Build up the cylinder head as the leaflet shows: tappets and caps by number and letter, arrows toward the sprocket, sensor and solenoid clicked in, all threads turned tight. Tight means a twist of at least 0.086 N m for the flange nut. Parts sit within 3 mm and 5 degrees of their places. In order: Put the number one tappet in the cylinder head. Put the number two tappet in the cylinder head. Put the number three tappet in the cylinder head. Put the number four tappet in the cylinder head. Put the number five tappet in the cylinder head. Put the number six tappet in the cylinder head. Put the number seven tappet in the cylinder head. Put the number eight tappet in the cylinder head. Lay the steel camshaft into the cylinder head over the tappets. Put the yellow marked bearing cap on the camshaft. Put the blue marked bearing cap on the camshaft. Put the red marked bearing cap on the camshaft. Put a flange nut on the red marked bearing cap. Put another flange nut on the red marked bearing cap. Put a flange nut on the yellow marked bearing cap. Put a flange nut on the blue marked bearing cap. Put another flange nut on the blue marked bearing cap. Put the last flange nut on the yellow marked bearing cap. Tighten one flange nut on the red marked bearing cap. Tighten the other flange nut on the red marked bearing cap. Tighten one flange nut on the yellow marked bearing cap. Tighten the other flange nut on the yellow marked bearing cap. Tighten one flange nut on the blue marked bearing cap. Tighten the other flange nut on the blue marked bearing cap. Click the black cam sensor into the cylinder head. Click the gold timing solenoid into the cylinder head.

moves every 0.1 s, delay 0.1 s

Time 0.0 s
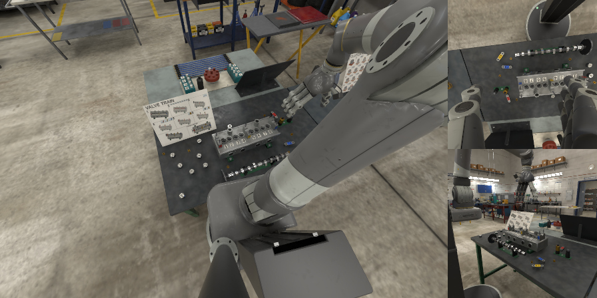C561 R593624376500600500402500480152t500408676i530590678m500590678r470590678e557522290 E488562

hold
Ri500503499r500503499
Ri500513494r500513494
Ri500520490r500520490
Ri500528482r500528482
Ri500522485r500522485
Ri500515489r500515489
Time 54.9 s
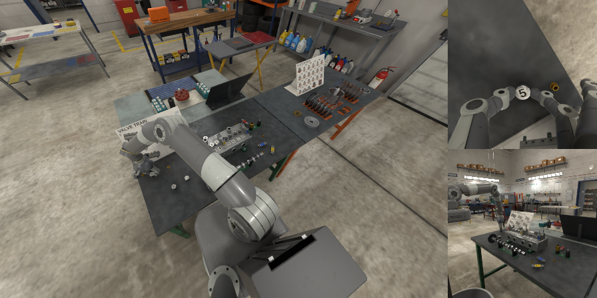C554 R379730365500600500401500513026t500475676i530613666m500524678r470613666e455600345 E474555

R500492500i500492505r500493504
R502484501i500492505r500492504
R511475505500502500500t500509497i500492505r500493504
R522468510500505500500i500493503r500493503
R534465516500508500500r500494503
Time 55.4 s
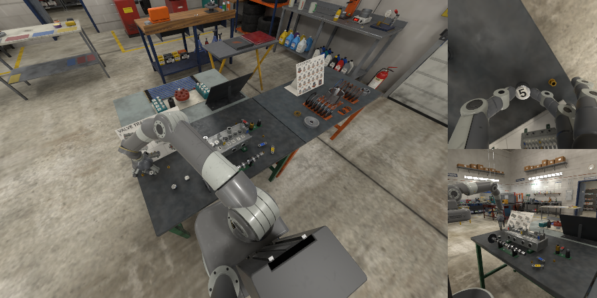C554 R381723366500600500401500514026t500475675i530601674m500524678r470601673e457593346 E474555

R543466520500509500500
R547466521499510499500i500498501r500497501
R547466521499510499500
R547466522499510499500
R547467522499511499500e538470503
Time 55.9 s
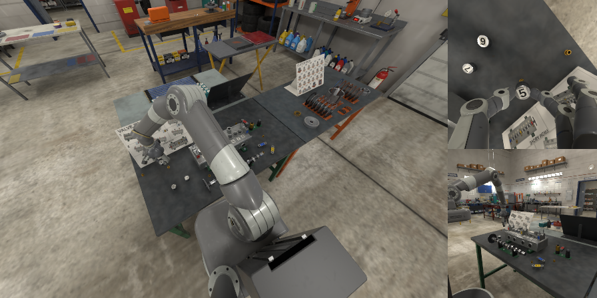C554 R403704376499600501405499531026t500475675i530596676m500524678r470594676e475571350 E474555

R547467522499511499500e538472501
R547468522499510499500e536473497
R549470522500510499500e535475495
R551473523500510499500
R552478525499511500500
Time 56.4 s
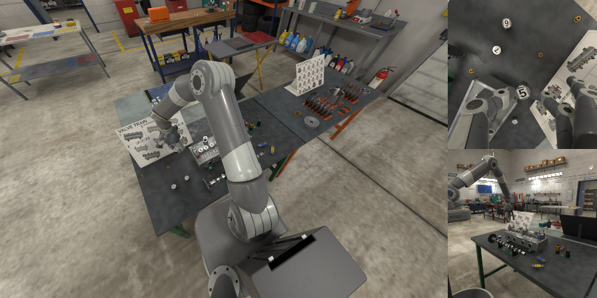C554 R430687388500600501413499549026t500475675i530595676m500524678r470594676e496555349 E474555

R552482526499511500500
R553487525499510499500
R554490525500510499500
R556495525500510499500
R556497526500510500500
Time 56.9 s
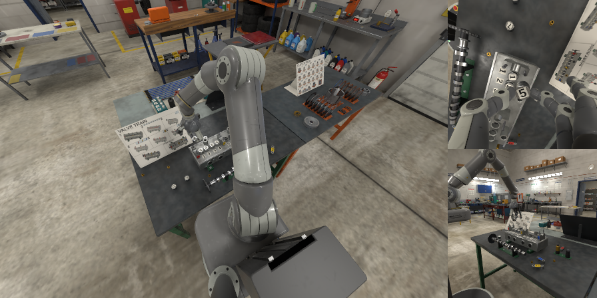C554 R459678402500600500425499566026t500475675i530595676m500524678r470594676e513547346 E474555

R556499526500510500500
R555500526500510499500e526504504
R554501525500510499500e525506506
R552504524500510500500
R543514520500508500500
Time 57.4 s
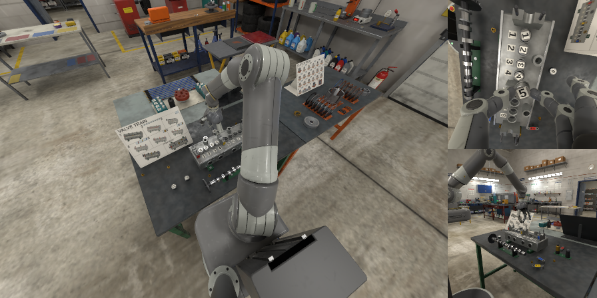C554 R490677416500600500439500579026t500475675i530595676m500524678r470594676e527547347 E474555

R531526514500506499500
R516536508
R505538503
R500529500501500500500
R499517499
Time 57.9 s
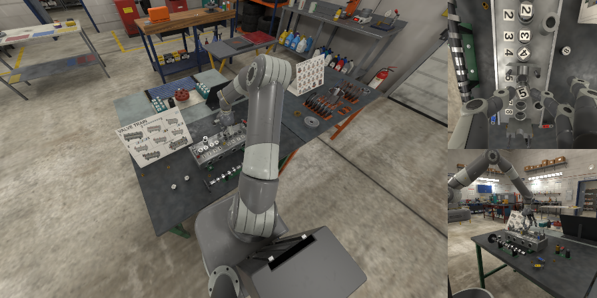C554 R505692423500600499446501584026t500475675i530595676m500524678r470594676e532557355 E474555

R500507499
R500502499
hold
R499500500
hold
R500500500
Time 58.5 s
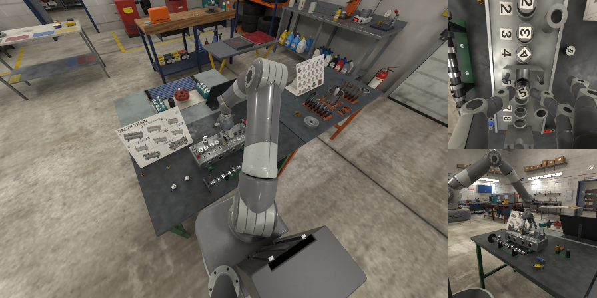C554 R504697423500600500446500584026t500475675i530595676m500524678r470594676e532559357 E474555

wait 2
R501504500
R502508499
R501509499
R500509499
R500509500
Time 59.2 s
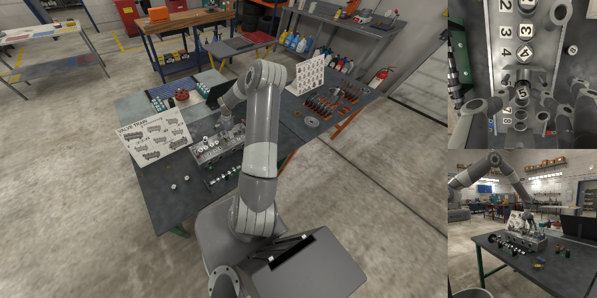C554 R505700423500600500446500584026t500475675i530595676m500524678r470594676e532561358 E474555

R500509500
R500506500
hold
hold
Rt500505499m500493498
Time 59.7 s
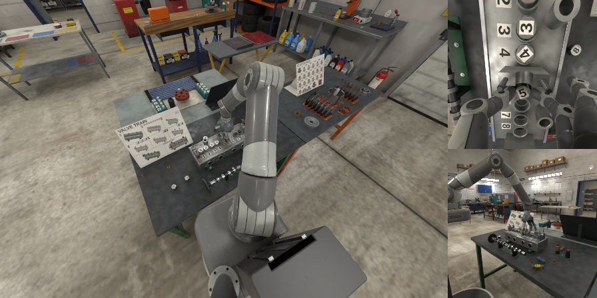C554 R505703423500600501446500584027t500475676i530595676m500525678r470594676e531563360 E474555

Rt500499500m500499500
Rt500498500m500501500
Rt500497500m500503500
Rt500497500m500504500
Rt500495500i500508496m500505500r500509496
Rt500495500i500517491m500504500r500519490
Ri500520488m500502500r500520489
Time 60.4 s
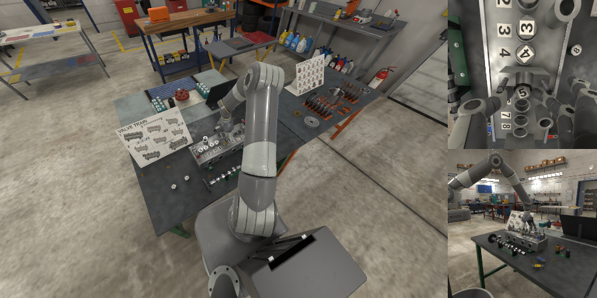C554 R505703423500600500446500584037t500470676i530598675m500530678r470599674e531563360 E474555

Ri500516489r500517488
Ri500514489r500513490
R500497500i500510492
R500493500r500506495
R500490500i500503497
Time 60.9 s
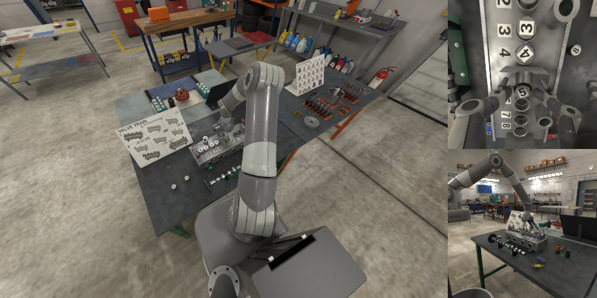C554 R505702423500600500446500584041t500467676i530622659m500531678r470623659e531562359 E474555

R500488500i500502499
R500490500r500501499
hold
hold
hold
R500491500
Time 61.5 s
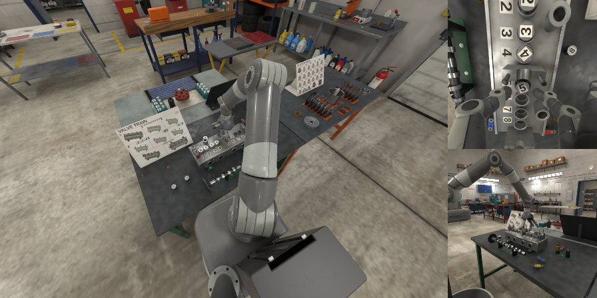C554 R505698423500600500446500584041t500467676i530625657m500531678r470624657e532560357 E474555

R500481499
R497467497
R493458493t500499500m500501500
R481461483499499500500
R470473471499498500500e491478479
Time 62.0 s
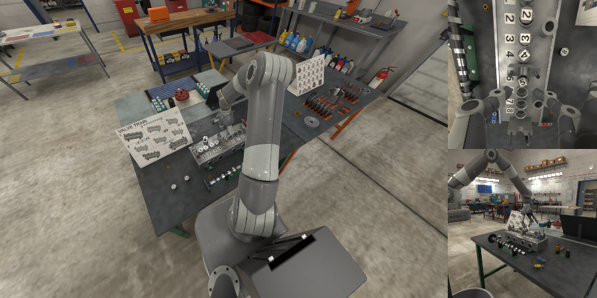C554 R503685421500600501446499584041t500467676i530625657m500531678r470624657e531552351 E474555

R461483464e487480480
R457489461499498500500
R455492459499497500500
R456494459500497500500
R456499459500498500500
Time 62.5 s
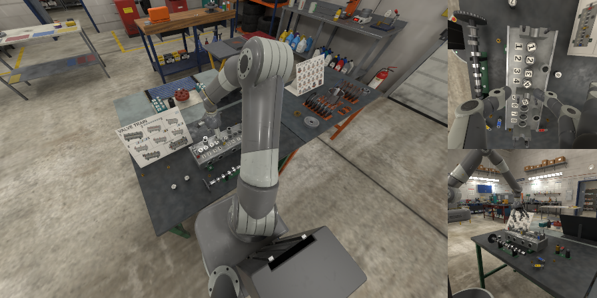C554 R483675402500600500443500582042t500466676i530625657m500532678r470624657e523540340 E474555

R456504459499498500500
R457510460499497500500
R458516461
R460522462500498501500
R461526463500497501500e474511507
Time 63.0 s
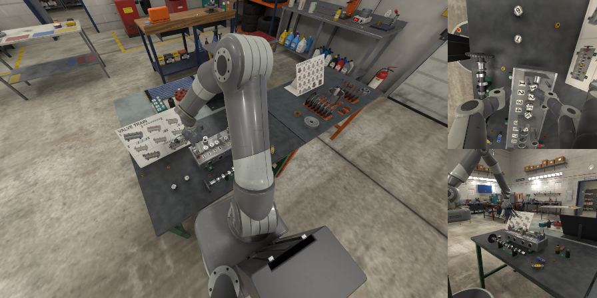C554 R459679379501600500440500580042t500466676i530625657m500532678r470624657e509538335 E474555

R463531465499497500500
R465535467499497500500
R464536467500497501500
R465536467501498501500
R466536467501498501500
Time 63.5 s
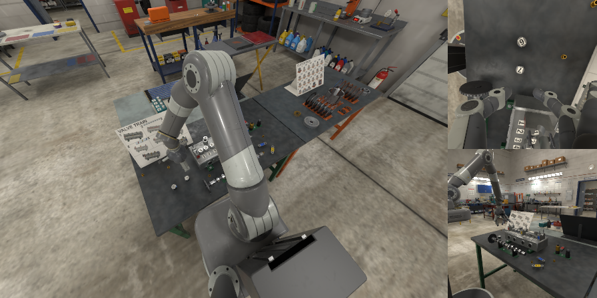C554 R438697360501600499435501576042t500466676i530625657m500532678r470624657e491547338 E474555

R466535468500498501500
R471531473500498501500
R478527479501498501500
R487520487
R495513495
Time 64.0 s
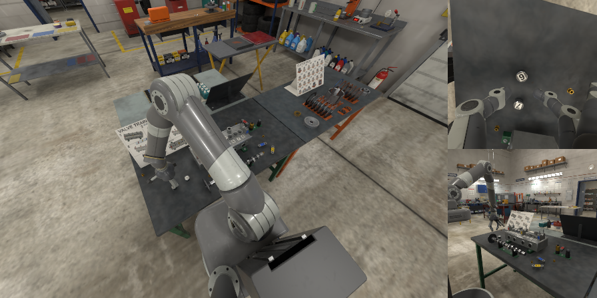C554 R421715344500600500433500574042t500466676i530625657m500532678r470624657e469560336 E474555

R499507499
R500502501
hold
R500500500
hold
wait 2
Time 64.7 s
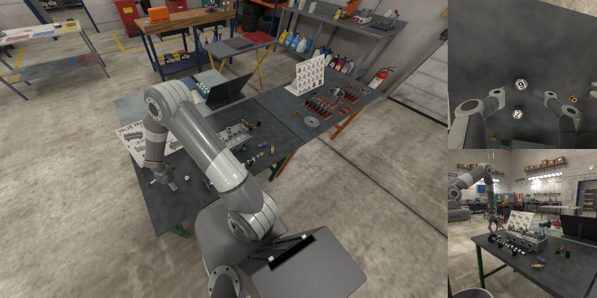C554 R420719343500600500433500574042t500466676i530625657m500532678r470624657e466562335 E474555

R501506500
R502513500
R502519500
R501520500
R501517500500500500500
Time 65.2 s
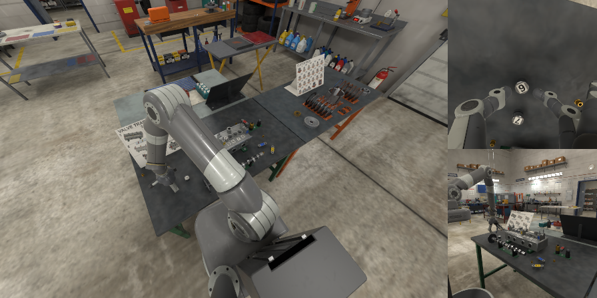C554 R420725343500600500433500574042t500466676i530625657m500532678r470624657e463566336 E474555

R500511500
R500506500
hold
hold
Rt500504500m500496500
Rt500507500m500494500
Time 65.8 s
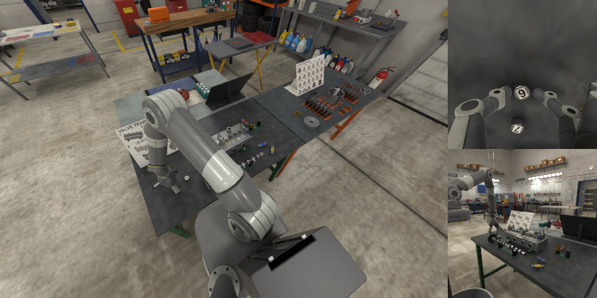C554 R420730343500600500433500574042t500466676i530625657m500532678r470624657e460570337 E474555

Rt500503499i500499501m500495499r500499501
Rt500503500i500500499m500498500r500501500
Rt500505500i500500499m500496500
Rt500504500i500501499
Rt500504500m500496500
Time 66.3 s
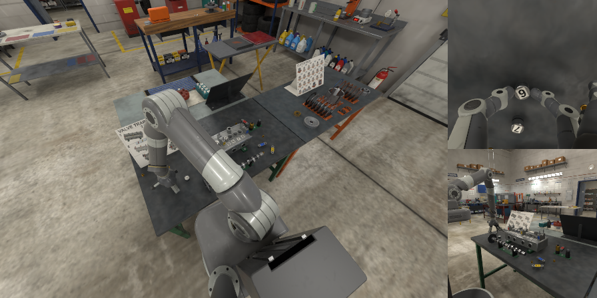C554 R420730343500600500433500574030t500472676i530624657m500526678r470625657e460570337 E474555

Rt500502499i500500501m500497499
Rt500505498i500494505m500491497r500497502
Rt500508497i500493506m500486495r500493506
Rt500509497i500489509m500486495r500490508
Ri500493505m500486495r500492506
